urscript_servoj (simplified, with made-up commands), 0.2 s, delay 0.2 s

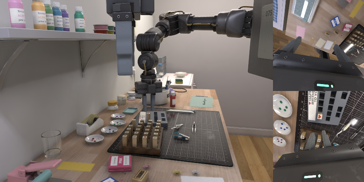R joints 97 37 -116 105 -68 0 49, 503 -278 815, 0 0 -100, -95 -30 0, 24. L joints 131 28 -128 90 -75 35 144, 558 298 1071, 0 0 -100, 0 -100 0, 110. Torso joints 677. Base. Camera 537 675 1106, 2 -98 -22, -100 -2 -2
right: servoj([1.6921, 0.6418, -2.0162, 1.8282, -1.1825, 0.0003, 0.8596])
right: rq_move(199)
left: servoj([2.2875, 0.4952, -2.2311, 1.5702, -1.3036, 0.6167, 2.5193])
left: rq_move(0)
set_torso([0.677])
set_base([0.000, 0.000, 0.0000])

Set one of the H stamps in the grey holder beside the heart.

right: servoj([1.7144, 0.4582, -2.0710, 1.8202, -1.1174, 0.0207, 0.2058])
left: servoj([2.2878, 0.4942, -2.2315, 1.5680, -1.3041, 0.6182, 2.5178])
set_base([0.000, 0.000, -0.0002])
